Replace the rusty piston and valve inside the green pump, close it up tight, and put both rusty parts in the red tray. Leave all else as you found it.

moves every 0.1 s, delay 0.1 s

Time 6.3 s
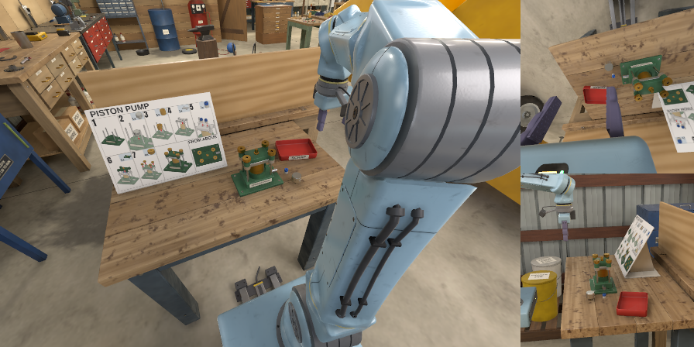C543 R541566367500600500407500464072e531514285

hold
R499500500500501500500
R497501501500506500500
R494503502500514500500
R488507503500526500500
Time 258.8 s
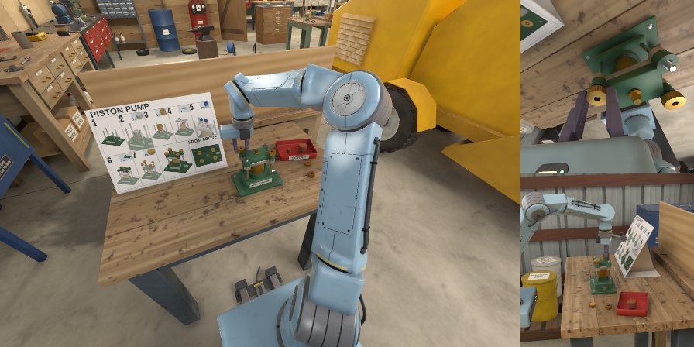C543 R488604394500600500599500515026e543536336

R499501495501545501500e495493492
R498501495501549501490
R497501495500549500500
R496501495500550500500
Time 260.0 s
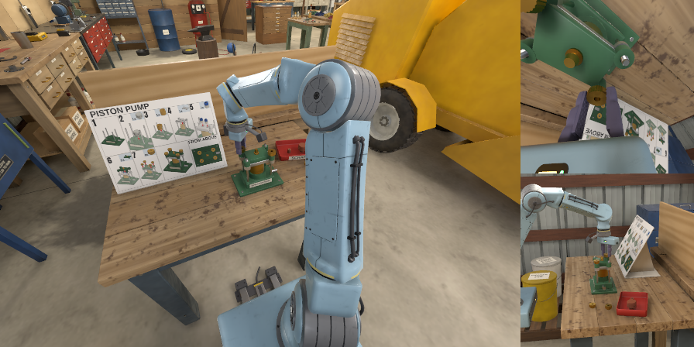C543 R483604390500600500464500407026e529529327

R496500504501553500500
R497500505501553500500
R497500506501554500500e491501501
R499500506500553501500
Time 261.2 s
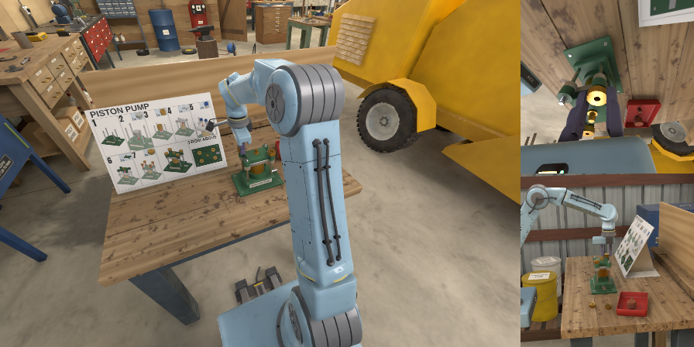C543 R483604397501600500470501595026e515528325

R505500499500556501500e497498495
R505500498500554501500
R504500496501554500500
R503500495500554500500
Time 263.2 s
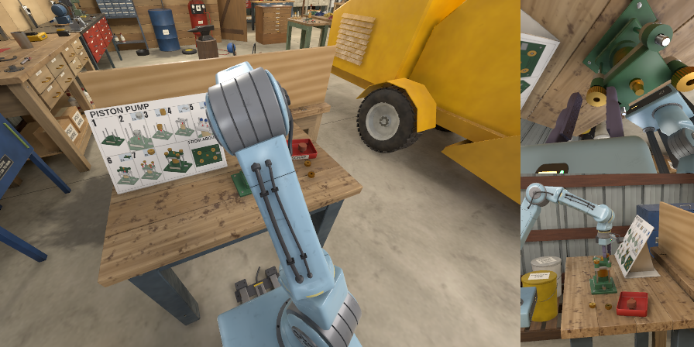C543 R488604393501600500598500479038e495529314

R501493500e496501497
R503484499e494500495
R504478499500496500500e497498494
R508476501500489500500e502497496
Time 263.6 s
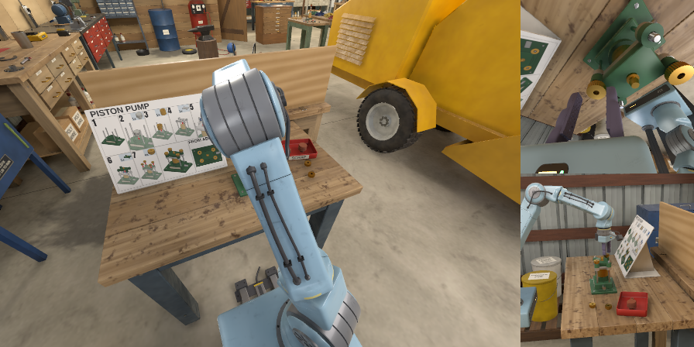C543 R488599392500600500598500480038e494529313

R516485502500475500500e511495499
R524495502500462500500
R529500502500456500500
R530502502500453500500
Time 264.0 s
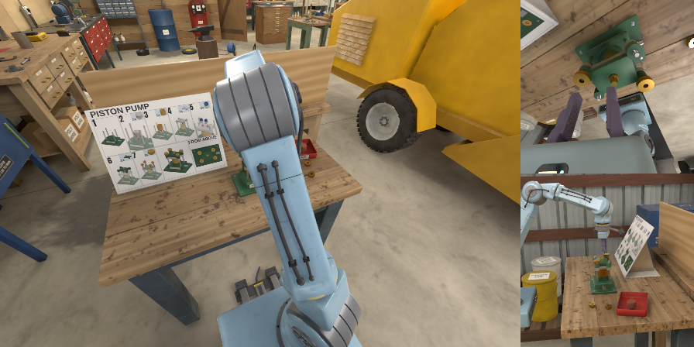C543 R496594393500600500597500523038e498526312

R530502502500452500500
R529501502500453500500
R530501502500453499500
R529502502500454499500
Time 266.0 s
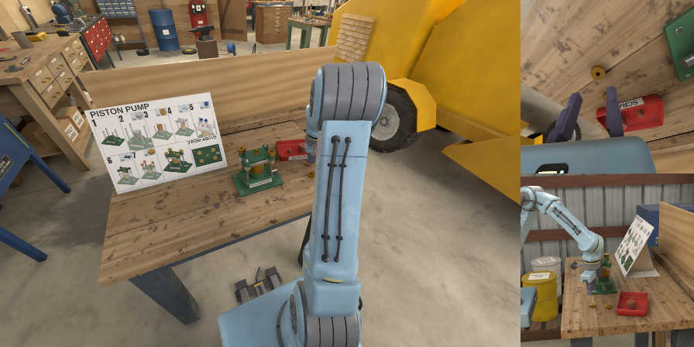C543 R549624396500600500400500506038e532528327

R500515500
R500508500
hold
hold
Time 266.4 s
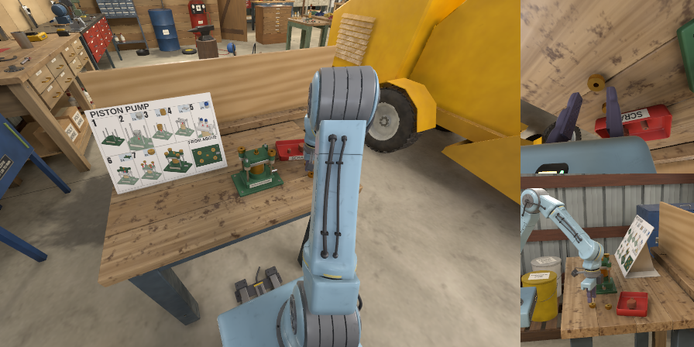C543 R548630396500600500400500506038e532531331

R500500500
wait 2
R500504500
R501508500
R501514500
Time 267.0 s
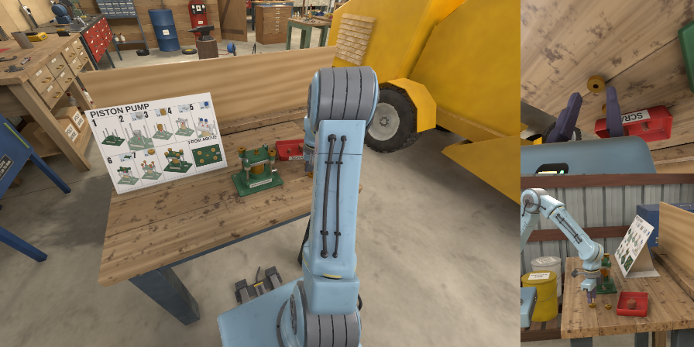C543 R548632396500600500400500506038e532531331

R501518500
R501516500
R503509500
hold
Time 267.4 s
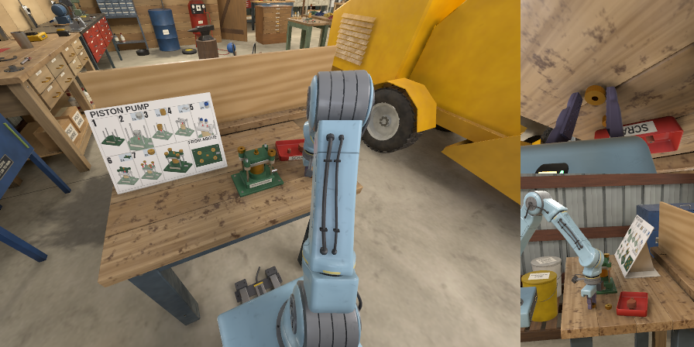C543 R549638396500600500400500506038e533533334

R501501500
R500500500500500500480
hold
hold
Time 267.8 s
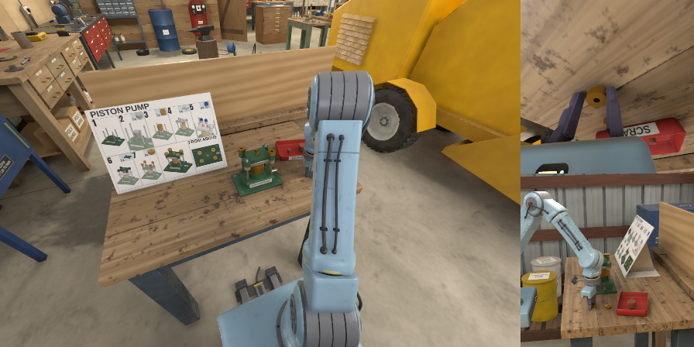C543 R549638396500600500400500506035e533534335

hold
hold
hold
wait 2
R500491500
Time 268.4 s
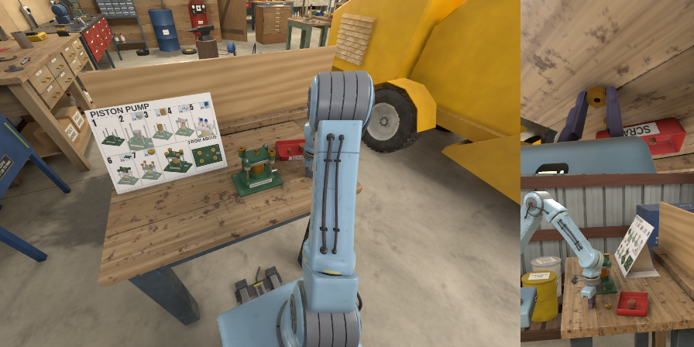C543 R550638396500600500400500506027e533534335

R499481500500499500500
R496468500500491500500
R492460501500481500500
R485463502500466499500
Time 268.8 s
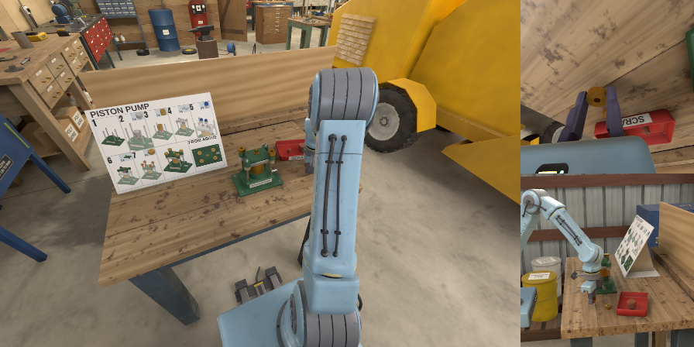C543 R549631396500600500400500501027e533531331

R479473503500453499500
R476479503499446500500
R476480503500445500500
R476481503500446500500
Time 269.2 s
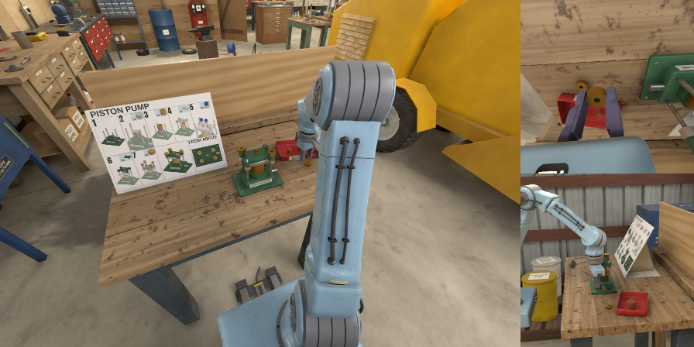C543 R540617397500600500420500440027e534527325

R475481503500445500500
R476481504500445500500
R476481503500445500500
R475481503500444500500
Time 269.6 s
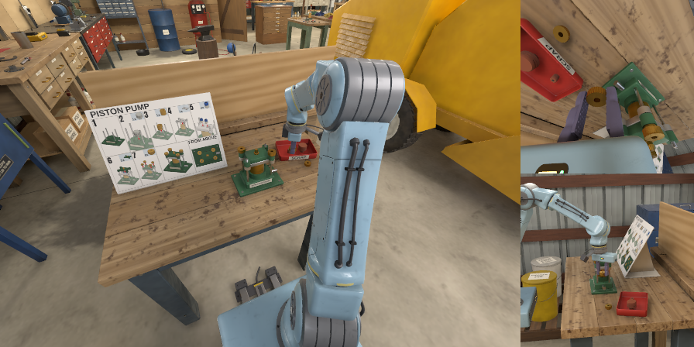C543 R530609399500600500489500401027e535526323

R475481503500444500500
R477482503500446500500
R477482503500447500500
R484488503500463500500
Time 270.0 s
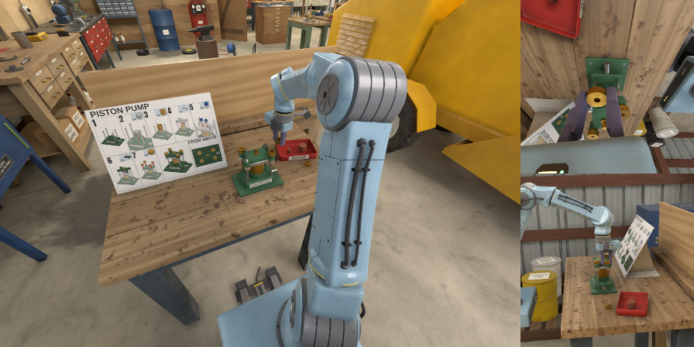C543 R519601400500600500568500426027e535526323

R491493502500479500500
R494496501500486500500
R494496500500487500500
R495496501500488500500
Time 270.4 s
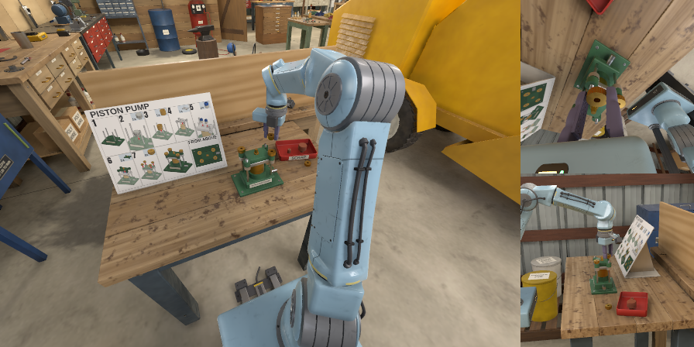C543 R514597401500600500592500460027e535527324

R494495501500487500500
R494496501499487500500e509504505
R494497500499488499500e521508510
R495496501500488500500e529511513
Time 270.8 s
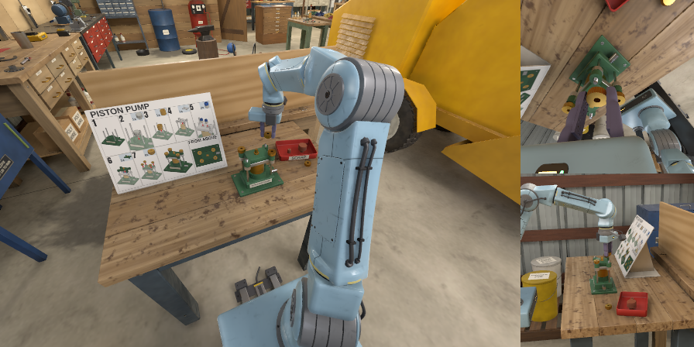C543 R511595401500600500598500479027e537527325

R494495501500488500500e532515516
R497497501500491500500e525514514
R498502501
R499504500
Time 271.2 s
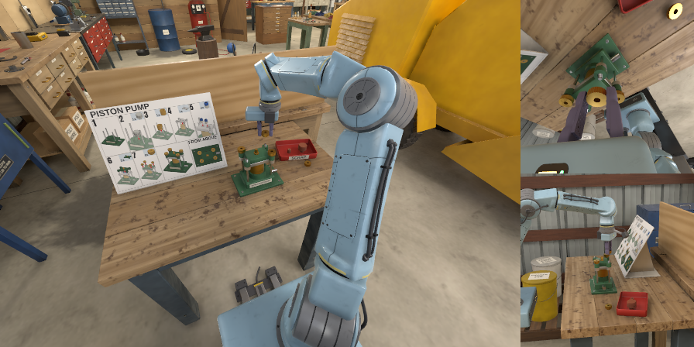C543 R509593402500600500600500495027e549533331

R499504500
R500502499
R500501499
hold
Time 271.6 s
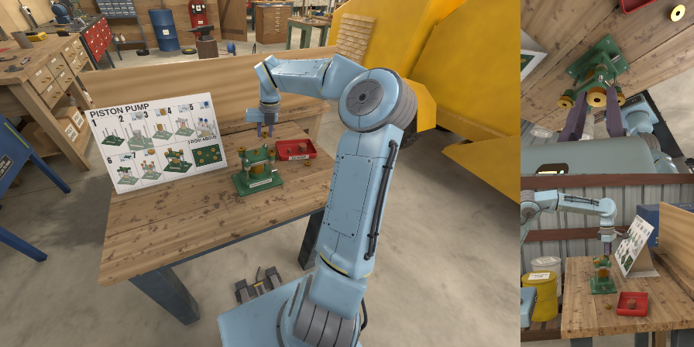C543 R509595402500600500600500496027e549534332

hold
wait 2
R500506500
R501512500
R501514501
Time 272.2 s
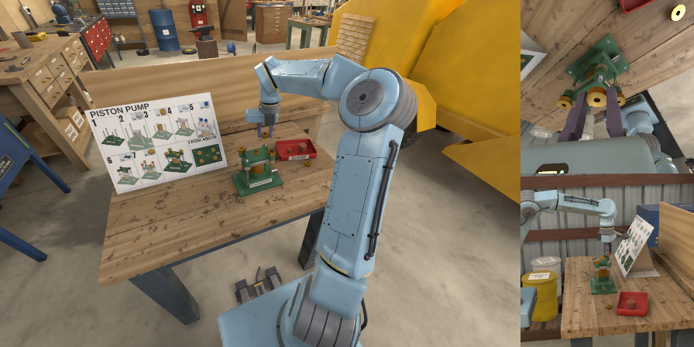C543 R509596402500600500600500496027e550534332

R501512500
R500510500
R500508500
R500508500
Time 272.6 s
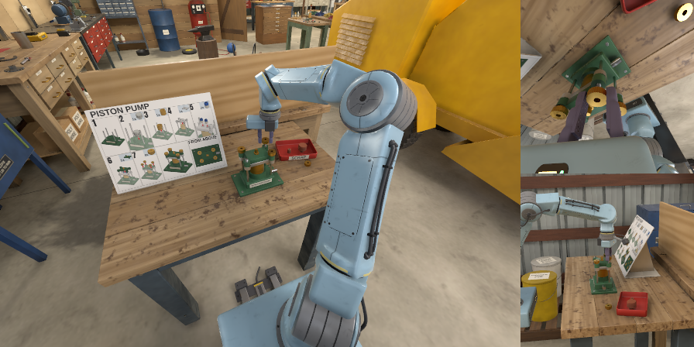C543 R509601402500600500600500496027e551535333

R500506500
R500503501
hold
hold
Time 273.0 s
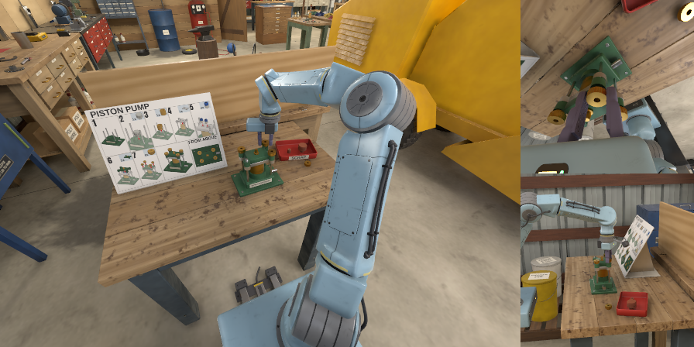C543 R509603402500600500600500496027e551536334

R500502498501517500500
R499502496501536500500e496495494
R498502495500547500500
R497502495500551501500
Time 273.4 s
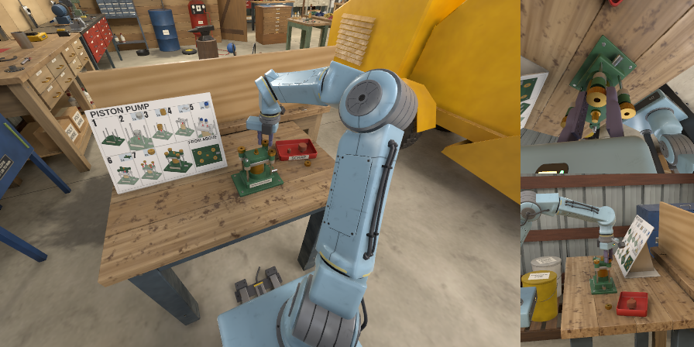C543 R509603401500600500593500463027e550534332

R495502496500553501500
R495502496500553500500
R494502498500552500500
R493502499500553500500
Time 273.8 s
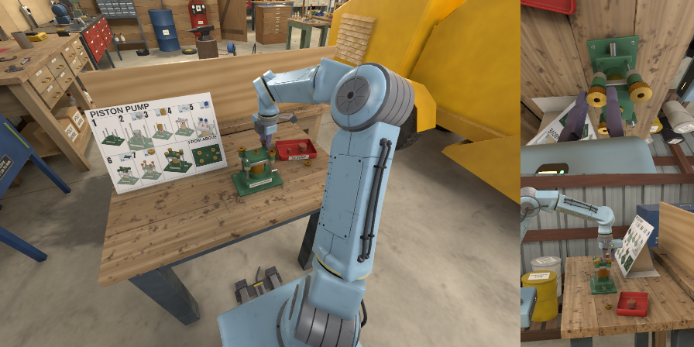C543 R508603399500600500548500412027e544531329

R493502500501554500500e488497498
R493502501501552500500
R494502502500552501500
R494501504500552501500
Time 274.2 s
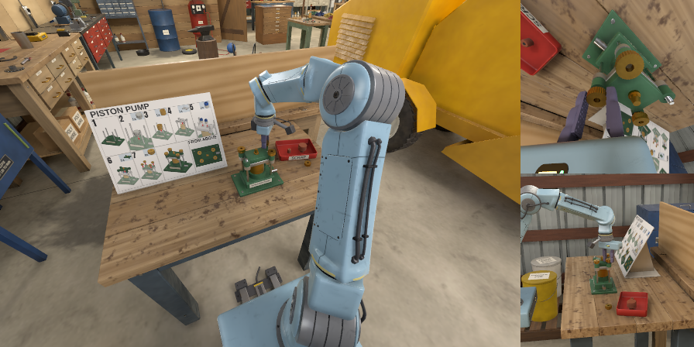C543 R505603399500600500462500407027e539529328

R495501505500553500500
R496501506500554500500
R496501506501555500500
R498501507501555500500
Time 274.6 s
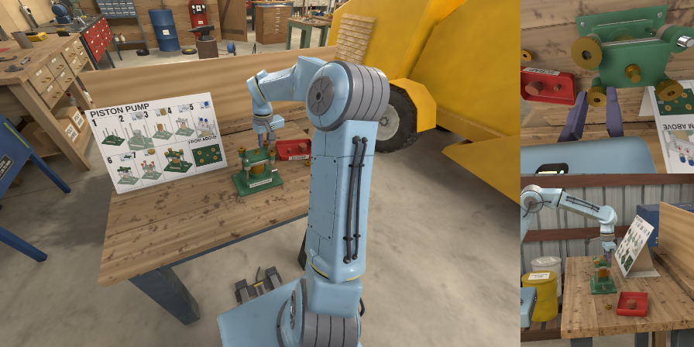C543 R503604401500600500407500463027e533529328

R499501507500554501500
R501501507500555501500e492502503
R502501507500555501500e493502503
R503501506500555501500e492501501
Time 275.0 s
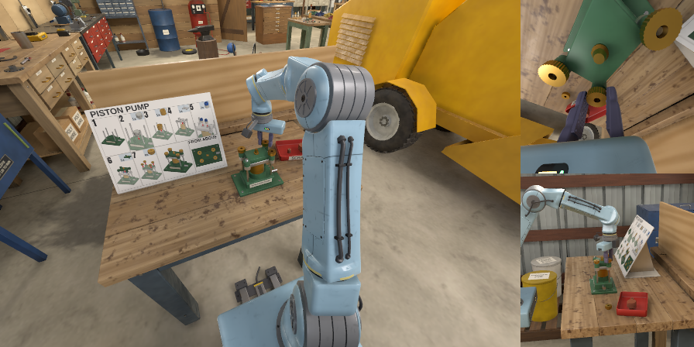C543 R503604403500600500410500543027e528529328

R504501505501555501500e492500500
R505501504501555501500
R506501503501555501500
R506501502500556500500
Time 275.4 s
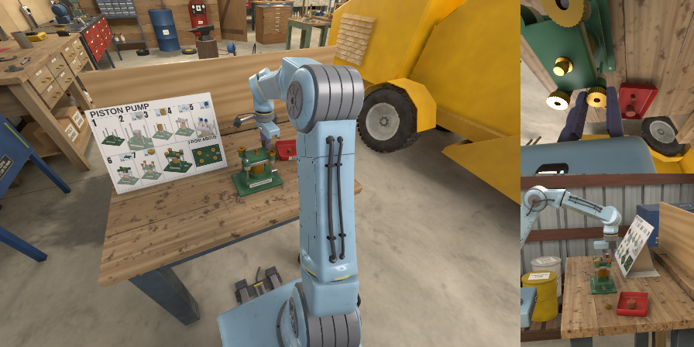C543 R505604405500600500470500595027e524530329

R506501500500555500500
R506501499501554500500
R506501498500554500500
R505501497500556501500
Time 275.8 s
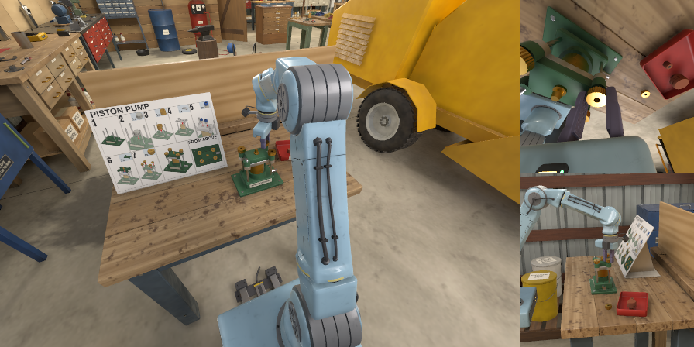C543 R507604405500600500540500592027e520529327

R504501496501555500500
R503501495500553500500e494497494
R502501495500549500500
R501501496500539500500
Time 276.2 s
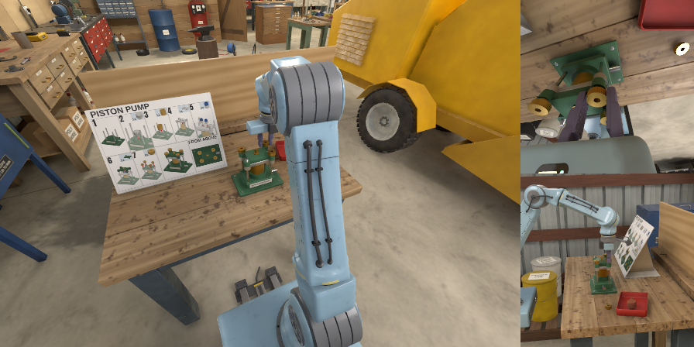C543 R509604403500600500597500524027e516528325

R500501498500523500500
hold
hold
R500501500500499500510
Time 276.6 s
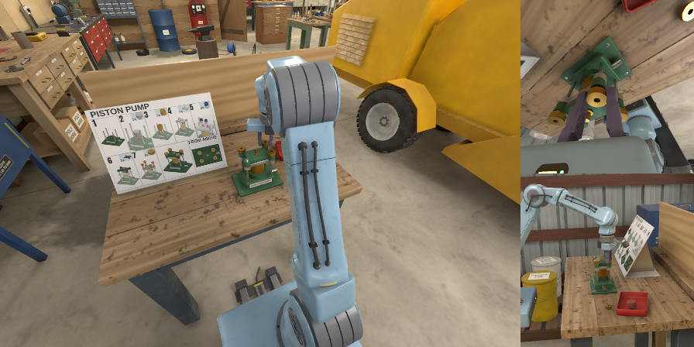C543 R509604402500600500600500496027e514528324

hold
hold
hold
hold
R501500502500492500500
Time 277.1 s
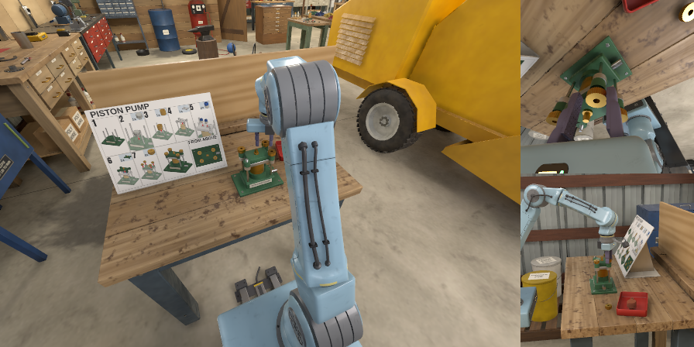C543 R509604402500600500600500497037e514528324

R503499504500480500500
R502499505500467500500
R499500506500454500500
R496501507500448500500
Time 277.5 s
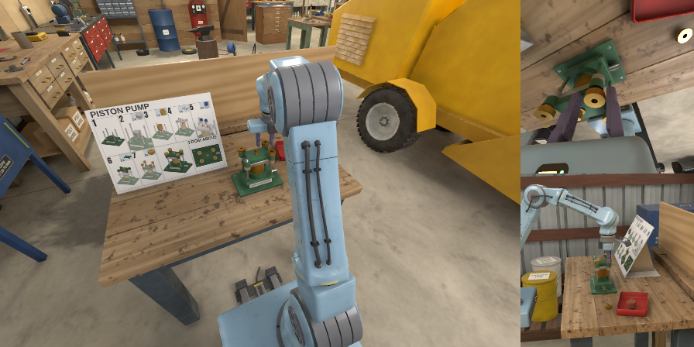C543 R510604403500600500597500525037e516528325

R495500507500447500500
R493499505500445500500
R492500503500445500500e511503506
R492500502500445500500
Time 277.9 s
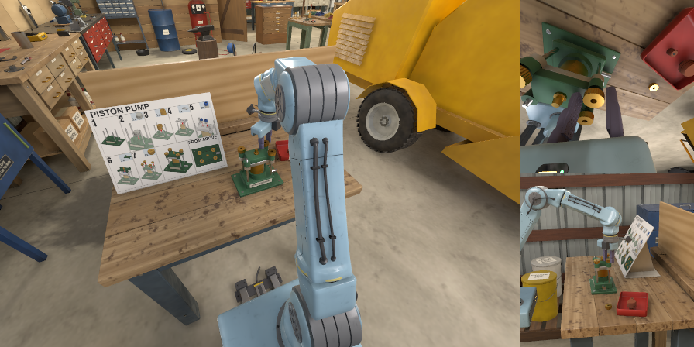C543 R508604406500600500549500587037e519529328

R493500501500445500500
R491500499500444499500
R492500497500444499500
R493500495500444500500
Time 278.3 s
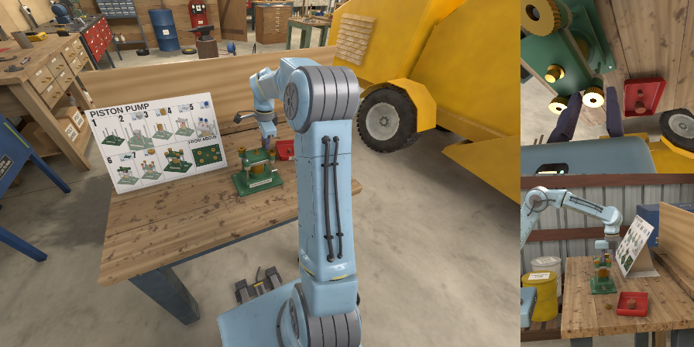C543 R504604406500600500468500595037e523530329

R494500493500444500500
R496500493500445500500e512498499
R497500492500444500500e513498499
R500501492500445500500e512498498
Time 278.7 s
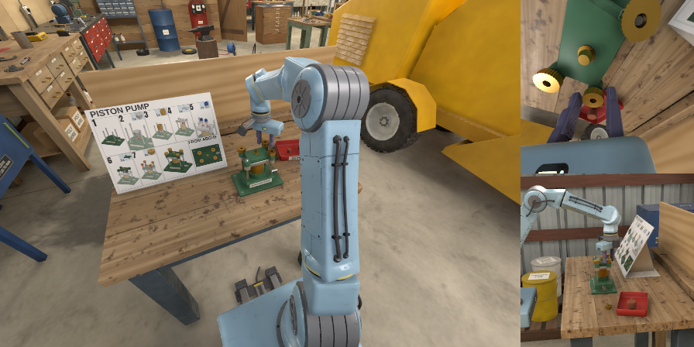C543 R502604404500600500408500538037e527530329

R500500492500447499500e511499497
R502500492500447499500
R503500492500447500500
R505500494500447500500
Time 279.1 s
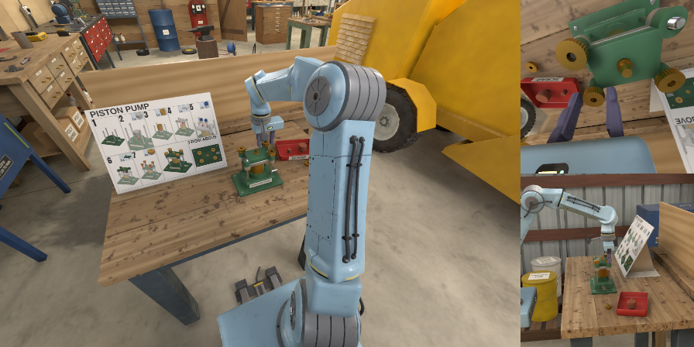C543 R502604401500600500405500468037e532529328

R507500495500448500500
R507500496500447500500
R507500497500449499500e516502502
R508500499500449499500
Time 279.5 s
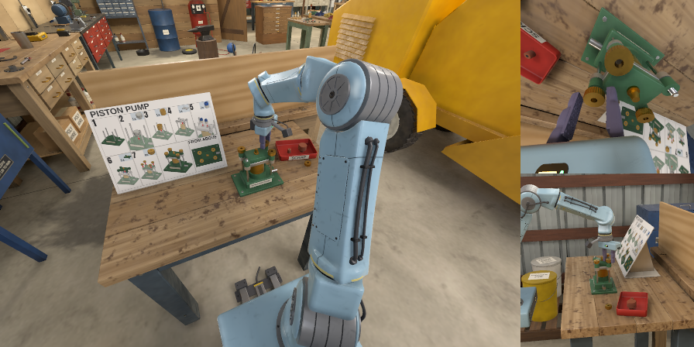C543 R504604398500600500465500406037e538529327

R508500501500449500500
R507500502500449500500
R507500504500450500500
R507500505499450500500
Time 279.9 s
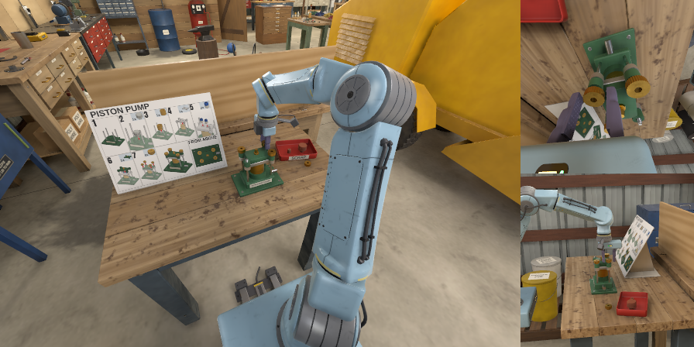C543 R508604398500600500540500409037e544530328

R505500506499450499500
R504500507500449499500
R502501507500455500500e512510510
R499500505500466500500e509509509
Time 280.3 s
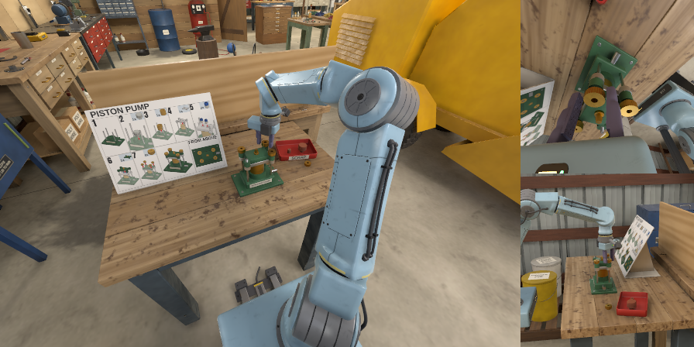C543 R510604400500600500593500462037e549533331

R497500503500478500481
R498500501500491500500
hold
hold
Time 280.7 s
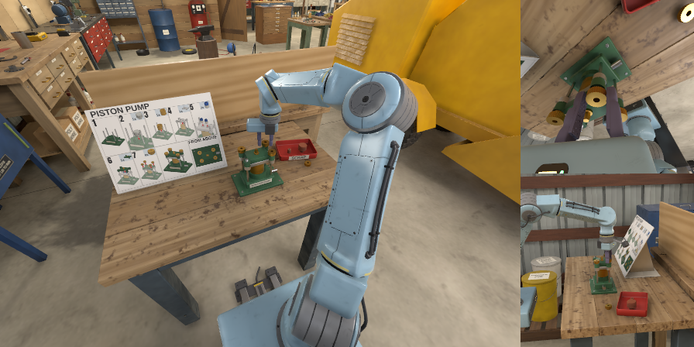C543 R510604402500600500600500496029e552536334

hold
hold
hold
hold
R500500498500518500500
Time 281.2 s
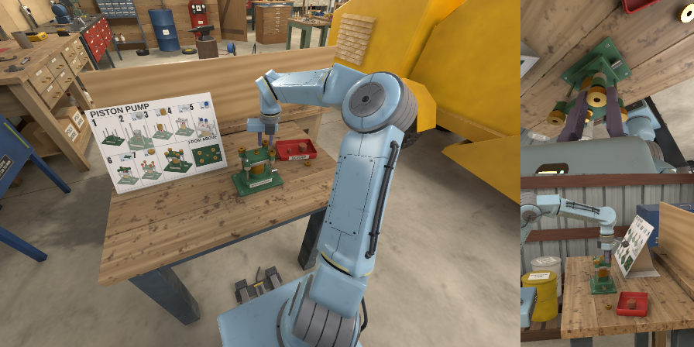C543 R509604402500600500600500497027e552536334

R499501496500537500500
R498501495500546500500
R497501495500550500500
R496501496500552501500
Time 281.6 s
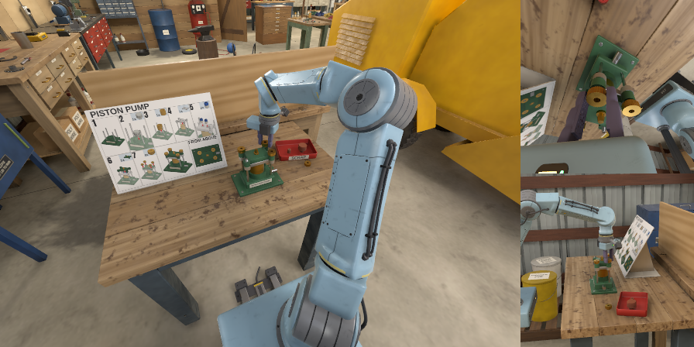C543 R509604400500600500583500445027e549534332

R495501497501551500500e489494494
R494501498501552500500
R494501499501552500500
R493501500501552501500
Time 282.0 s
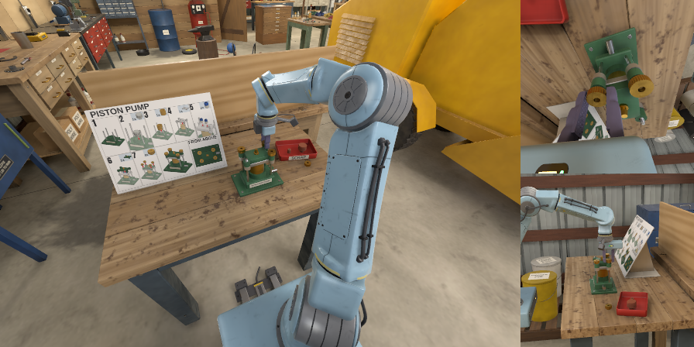C543 R507604399500600500520500402027e543531329

R493500501501552501500
R494500502501552500500
R494500504500552500500
R495500505500552500500e490500502
